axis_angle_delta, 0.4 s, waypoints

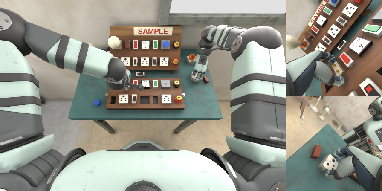R 510 -288 28, 0 0 -100, -98 21 0, 39, tips 13 14 104, 20 65 105, 5 65 105, -8 34 52. L 452 78 43, 1 0 -100, -100 1 -1, 54, tips 12 -6 105, 20 -73 105, 5 -73 105, -8 -34 54. Base. Head 0 63. Camera 118 -1 570, 45 0 -89, 0 -100 0

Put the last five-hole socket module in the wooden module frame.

right position: -1.0 1.9 3.9; rotation: 0.01 0.01 -1.00 11.8; gripper: 2.4; thumb: 0.2 2.5 -0.6; index: -0.1 -1.3 -0.2; middle: 0.0 -1.2 -0.3; ring: 0.0 0.0 -0.3
left position: -0.4 0.7 1.9; rotation: 0.02 0.03 -1.00 4.6; gripper: 4.7; thumb: 0.1 -0.7 0.0; index: 0.0 0.3 0.0; middle: 0.0 0.3 0.0; ring: 0.0 0.0 0.1
base: 0.0 0.0 0.0
